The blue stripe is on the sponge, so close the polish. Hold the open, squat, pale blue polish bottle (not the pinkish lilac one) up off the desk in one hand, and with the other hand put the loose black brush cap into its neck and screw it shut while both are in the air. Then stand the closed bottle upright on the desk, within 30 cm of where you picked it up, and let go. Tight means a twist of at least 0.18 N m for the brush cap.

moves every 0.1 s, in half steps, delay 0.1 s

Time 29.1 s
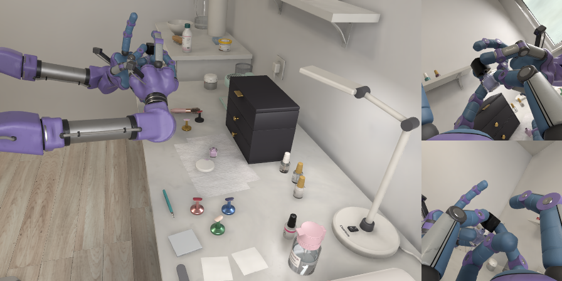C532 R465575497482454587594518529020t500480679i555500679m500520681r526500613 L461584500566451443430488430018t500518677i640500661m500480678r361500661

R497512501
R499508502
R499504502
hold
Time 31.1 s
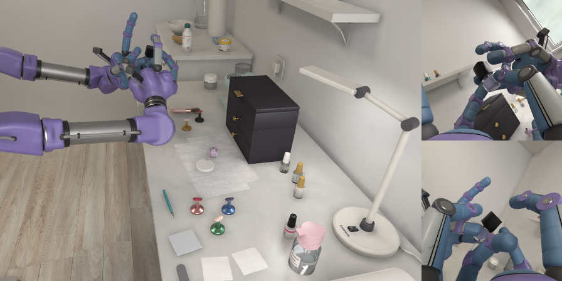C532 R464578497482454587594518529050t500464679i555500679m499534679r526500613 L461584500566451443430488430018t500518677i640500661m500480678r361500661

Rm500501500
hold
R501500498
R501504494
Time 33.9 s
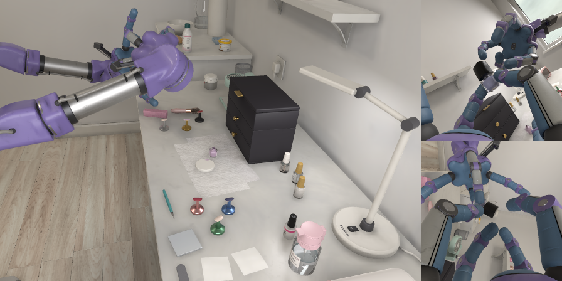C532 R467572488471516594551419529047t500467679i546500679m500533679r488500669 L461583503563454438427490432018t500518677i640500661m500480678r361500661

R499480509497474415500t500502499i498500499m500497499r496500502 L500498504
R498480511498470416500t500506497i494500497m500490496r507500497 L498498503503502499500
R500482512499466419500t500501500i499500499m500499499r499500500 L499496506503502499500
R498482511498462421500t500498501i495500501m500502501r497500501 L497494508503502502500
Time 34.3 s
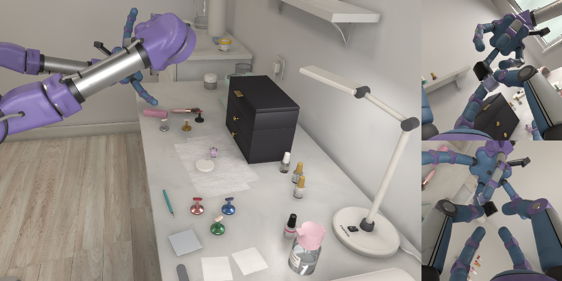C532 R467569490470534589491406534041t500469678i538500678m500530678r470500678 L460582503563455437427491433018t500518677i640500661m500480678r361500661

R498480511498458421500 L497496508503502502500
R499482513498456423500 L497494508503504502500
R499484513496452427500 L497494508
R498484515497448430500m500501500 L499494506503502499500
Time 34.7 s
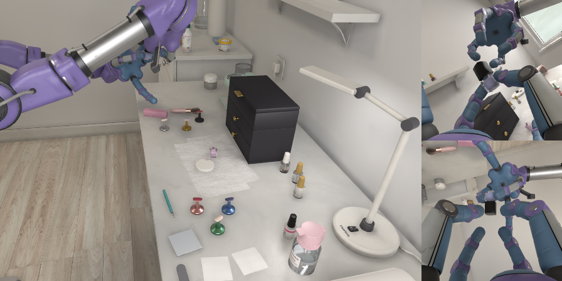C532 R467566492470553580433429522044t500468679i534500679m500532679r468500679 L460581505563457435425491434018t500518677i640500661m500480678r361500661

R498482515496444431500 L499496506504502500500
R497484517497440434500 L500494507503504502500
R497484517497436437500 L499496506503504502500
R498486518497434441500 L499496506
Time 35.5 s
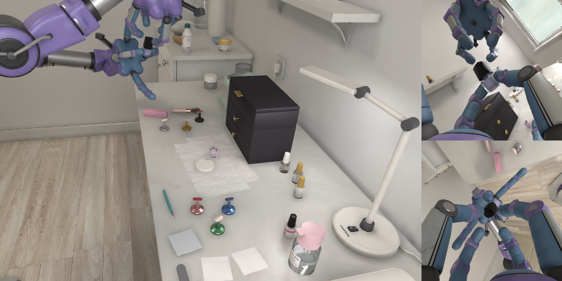C532 R466561498473582550419509442045t500468679i533500679m500533679r467500679 L459579508561460431423493437018t500518677i640500661m500480678r361500661

R496488521495422459500
R497490519493420462500 L499498502
R494498520492422467500
R492506521494426472500
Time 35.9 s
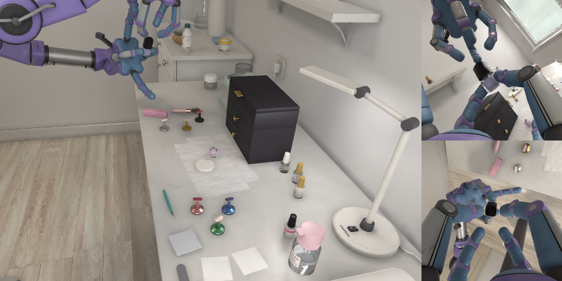C532 R465559501475592532470524408045t500468679i533500679m500533679r467500679 L459579508560461430422494437018t500518677i640500661m500480678r361500661

R491524518495448482500
R490538515498476492500
R491544511
R493536507
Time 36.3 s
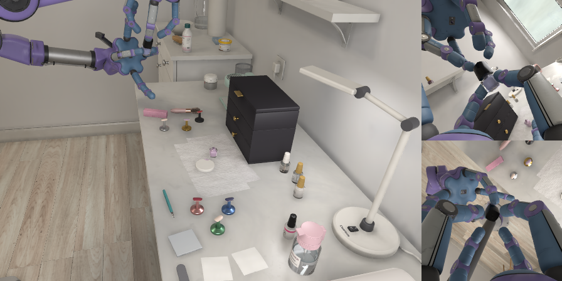C532 R463563504478596519510522403045t500468679i533500679m500533679r467500679 L459579508560461430422494437018t500518677i640500661m500480678r361500661

R494524506500502500500
R497516505
R499510502
hold
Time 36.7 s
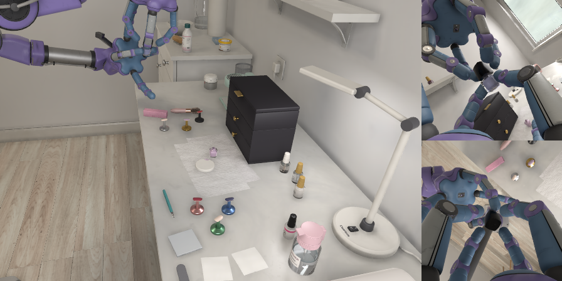C532 R462569506478596519509522403045t500468679i533500679m500533679r467500679 L459579508560461430422494437018t500518677i640500661m500480678r361500661

hold
hold
Rt500503500i497500500m500496500r503500500
Rt500504500i495500500m500495500r505500500
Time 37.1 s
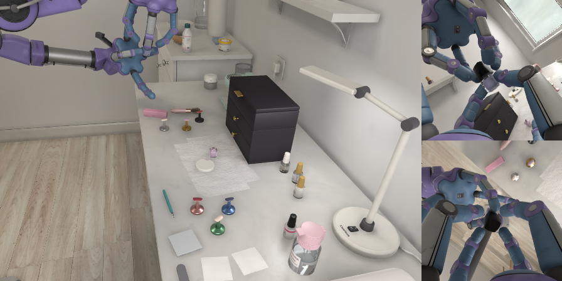C532 R462569506479596519509522403045t500468679i533500679m500533679r467500679 L459579508560461430422494437018t500518677i640500661m500480678r361500661

Rt500505500m500495500
Rt500504500i495500500m500495500r505500500
Rt500504500i495500500m500495500r505500500
Rt500504500i495500500m500495500r505500500
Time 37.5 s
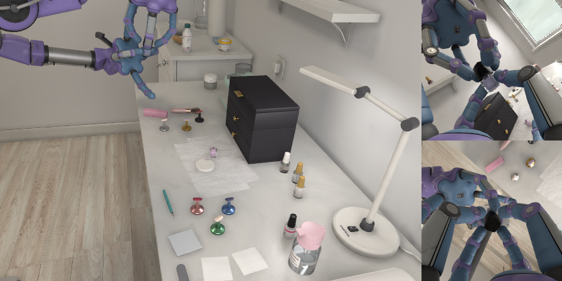C532 R462569506478596519509522403036t500472679i528500679m500528679r472500679 L459579508560461430422494437018t500518677i640500661m500480678r361500661

Rt500504500i495500500m500494500r505500500
Rt500504500i495500500m500494500r505500500
Rt500504500i495500500m500494500r505500500
Rt500505500i494500499m500499499r505500499
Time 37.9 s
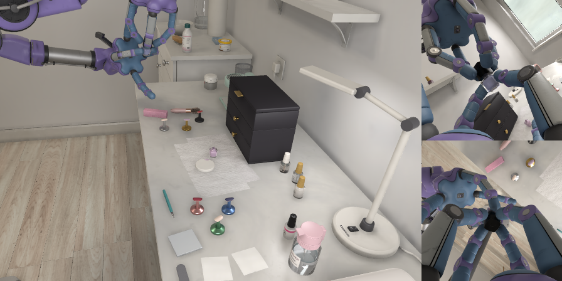C532 R462569506479596519509522403025t500477679i523500679m500522679r478500679 L459579508560461430422494437018t500518677i640500661m500480678r361500661

Rt500503498i494500497m500493496r505500497
Rt500515491i477500486m500476485r523500486
Rt500525482i462500472m500460472r537500473
Rt500530479i456500465m500455465r543500466
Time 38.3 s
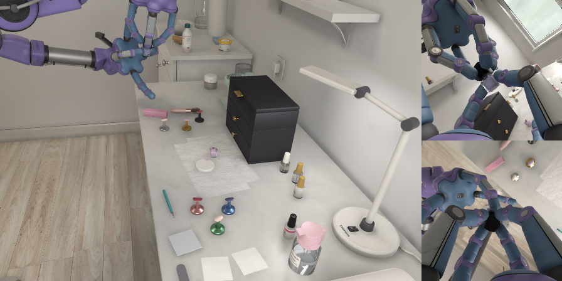C532 R462569506478596519509522403022t500479678i521500679m500520679r480500679 L459579508560461430422494437018t500518677i640500661m500480678r361500661

Ri457500467m500457466r542500467
Ri458500467
hold
hold
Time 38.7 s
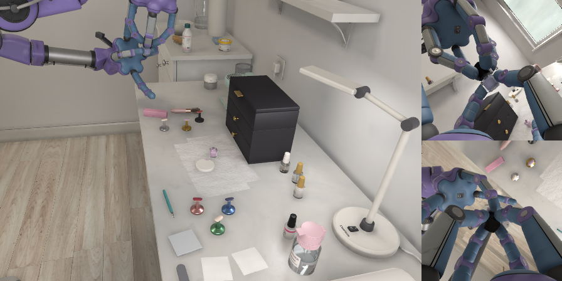C532 R462570506478596519509522403019t500480677i520500678m500519678r481500678 L459579508560461430422494437018t500518677i640500661m500480678r361500661

R502500501495526504500 L502502501500498500500
R503500502490552508500 L503504502502494501500
R505502503484574514500 L502506504504490500500
R505506503484588518500 L504508505506488499500
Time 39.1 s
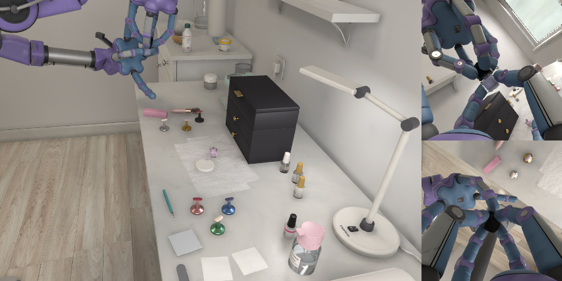C532 R462570506479596520491518402019t500480677i520500678m500519678r481500678 L459579508561462431424494436018t500518677i640500661m501480678r361500661

R507508504486592519500 L506510506508484495500
R510508506487590518500 L507510507509480494500
R510510506488588519500 L507510507510478495500
R512510507488584519500 L509512508511476493500
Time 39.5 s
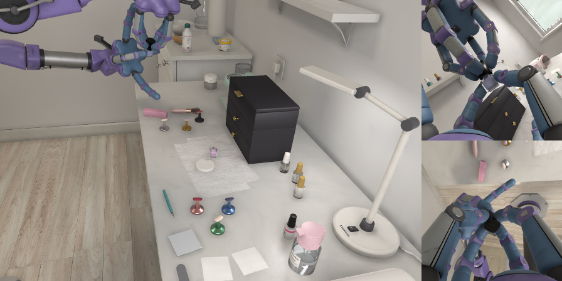C532 R463572507480595522432503427019t500480677i520500678m499519678r481500678 L461581510567463436431500428018t500518677i640500661m502480678r361500661

R514514509490582520500 L509514508513474491500
R515514510493580519500 L510516511513472491500
R514514509493580519500 L511516509514470490500
R516514508493578519500 L512516507514470490500
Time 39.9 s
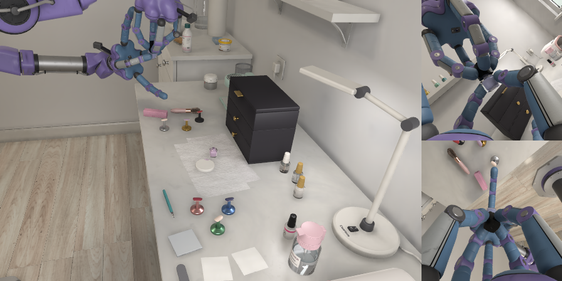C532 R466574509480594527403486479019t500480678i520500678m499519678r481500678 L464583512576465446446511417018t500518677i640500661m502480678r361500661

R516516508493578522500 L511518509512470489500
R516516508495578523500m502457467r542501467 L511518509512470489500
R516516508494578525500 L511518509513470487500
R516514508495574523500 L511516509512472489500
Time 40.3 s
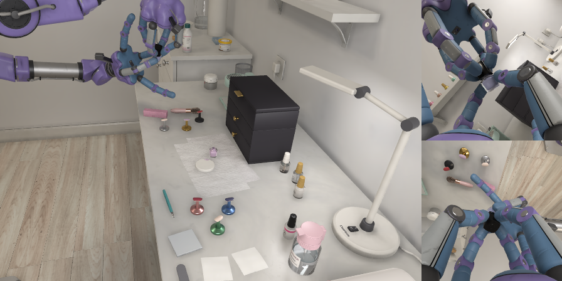C532 R469578511482593533411470535019t500480677i520500678m499519678r481500678 L467587514583463459466523409018t500518677i640500661m502480678r361500661

R513510506496558518500 L507512507510480492500
R510506504497538512500 L504510505505486496500
R508502503497528508500 L502506504502490497500
R506502501497526508500 L501506503502492497500
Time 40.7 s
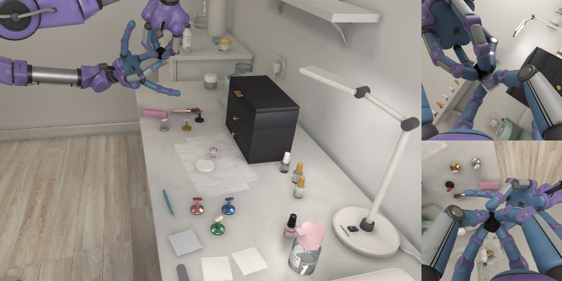C532 R471580513483591537439461569019t500480677i520500678m500519678r481500678 L469589516586460469481532407018t500518677i640500661m501480678r361500661

R506502501497526508500 L501506503503492495500
R508502503498530511500 L502506504503490495500
R511506502496550518500 L505508503506488494500
R511508505492572528500 L507510504507484493500
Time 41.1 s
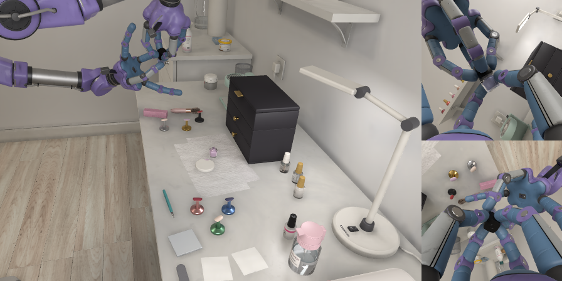C532 R471581513483591538457458580019t500480677i520500678m500519678r481500678 L470590517587457473488534407018t500518677i640500661m501480678r361500661

R511508505490586534500 L506512506507484493500
R510506504488590538500 L504510505507486493500
R506504501487590539500 L502508504505490496500
R506500501487588536500 L502504504502494497500
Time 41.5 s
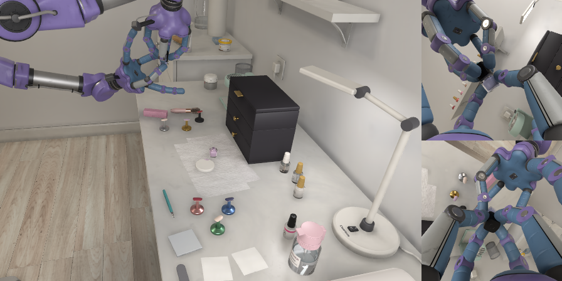C532 R473583514484590541519462591019t500480677i520500678m500519678r481500678 L471591518587454480500540408018t500518677i640500661m500480678r361500661

R504498500491560525500
R503498499496526510500 L499502502
hold
hold
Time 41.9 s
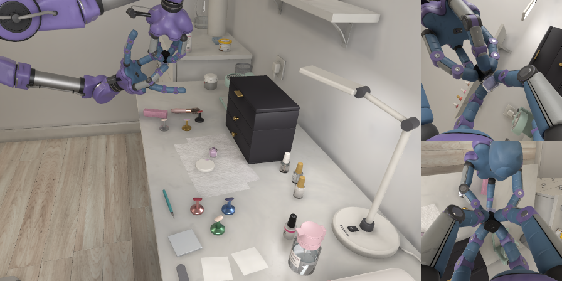C532 R474583515485590542562476575019t500480677i520500678m500519678r481500678 L472592518586453482503541409018t500518677i640500661m500480678r361500661

hold
hold
hold
hold
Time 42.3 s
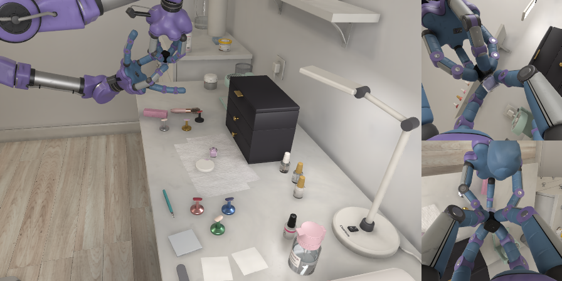C532 R474583515485590542562476575019t500480677i520500678m500519678r481500678 L472592518586453482503541409018t500518677i640500661m500480678r361500661

R503498499495534516500
R501498498489570533500
R502498497486586538500
R503498499486586538500
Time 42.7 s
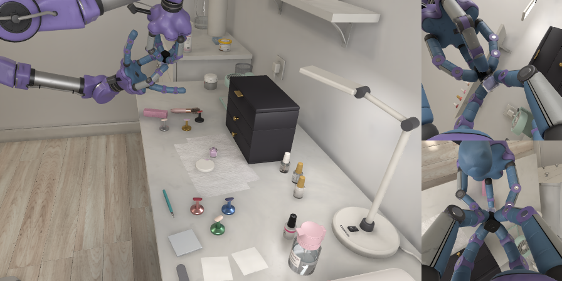C532 R474583515485590542580487558019t500480677i520500678m500519678r481500678 L472592518586453482503541409018t500518677i640500661m500480678r361500661

R503498499486586541500
R501498498486586541500i459499468r542502467
R501496498484588540500
R501496498486588538500
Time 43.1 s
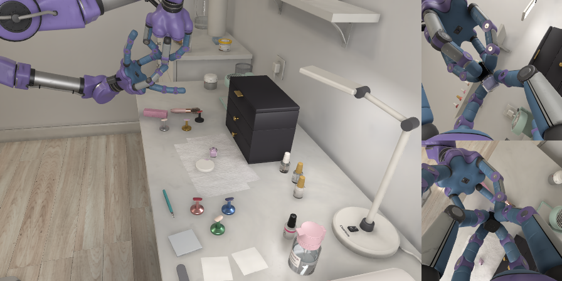C532 R474583515485590542598518499019t500480677i520500678m500519678r481500678 L472592518586453482503541409018t500518677i640500661m500480678r361500661

R503496499487586539500
R501498498486586541500 L499504502500498500500
R501498498486588541500i456503467m496457467r539498469 L499504502
R501496498484588540500i455505466m492457467r537496470
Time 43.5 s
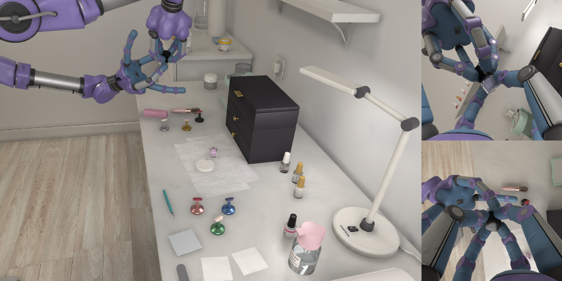C532 R474584515485590542570540440019t500481677i522496679m506519678r484504677 L472592518586453481503541409018t500517676i640500661m497479678r361500661

R501496498486588541500i454507465m489457467r536494471
R501496498486582538500i454508465r536493471
R502496497491554525500
R500500500500500500500i454510465m487457467r535491472 L500500500500500500500
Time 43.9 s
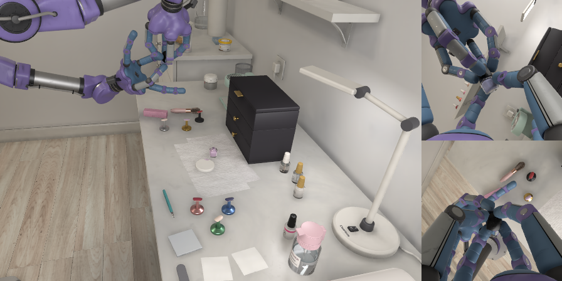C532 R473583515485590542509543410019t500481677i523495679m508519678r485505676 L472592518586453481502541409017t500514674i640500661m492477680r361500661

hold
Rt501528480i454511464m486457466r535490471
hold
Rt501528480i454511464
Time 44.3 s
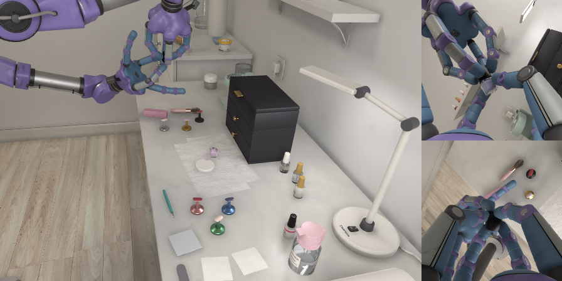C532 R474584515485590542510543411019t500480677i523496679m507519678r484504677 L472592517586453480501541409017t500513673i640500661m490477680r361500661

Rt501529480m487457467r536490471
Rt502528480i454511464
Rt502528481i454512464m486457467r536489472
Rt502528481
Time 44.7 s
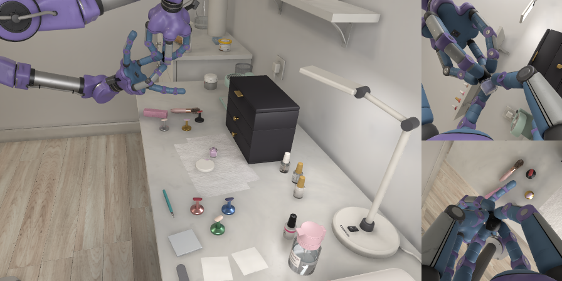C532 R474584515485590542510543411019t500480677i522497679m506519678r484503677 L472592517586453480501541409017t500512673i640500661m490476680r361500661

Rt502528480i454512463r536489471
Rt502529480i454512463r537489471
Rt502529480i454513463m486457466
Rt502528480r537488470
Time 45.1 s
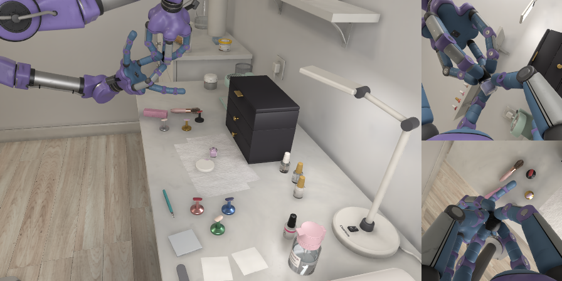C532 R474584515485590542510544411019t500480677i522498679m504519678r483502677 L472592517586453480501541409016t500512673i640500661m490475680r361500661

Rt502528480
Rt503528480
Rt503529480i458508465m494458467r541493469
Rt502529480i472494478m512463472r545507468 Lm512522482
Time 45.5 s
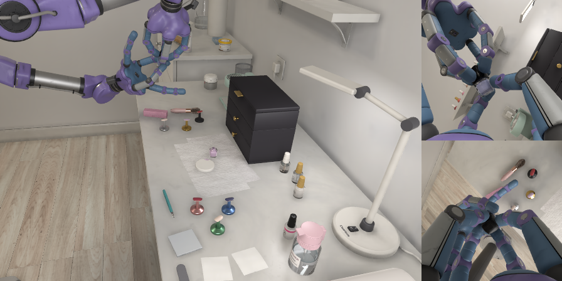C532 R473583516484589542510544411015t500480677i509511672m484515676r476489678 L472592517586454480501541409000t500506670i640500661m490493670r361500661

Rt501523484i495483499m528470480r536522476 Lm510525477
Ri499478502m531469479r528528481
Rt500525482i496476499m532466475r531530477
Rt499525481i495473497m534466474r532533475
